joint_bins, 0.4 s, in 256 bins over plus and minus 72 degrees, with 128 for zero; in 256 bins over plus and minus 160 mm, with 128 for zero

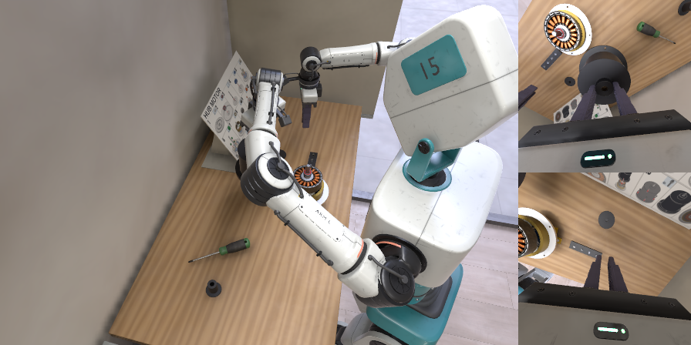R joints 112 45 -111 84 -74 87 0, 523 -289 162, 0 0 -100, 58 -82 0, 16. L joints 120 5 -104 69 112 -84 50, 538 -10 271, 21 -3 -98, 18 98 0, 42. Torso joints 378. Base. Camera 54 625 1052, 40 -52 -75, -82 -57 -4

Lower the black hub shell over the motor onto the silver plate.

128 128 128 128 128 128 128 33 141 123 137 136 137 120 142 63 129 128 128 128
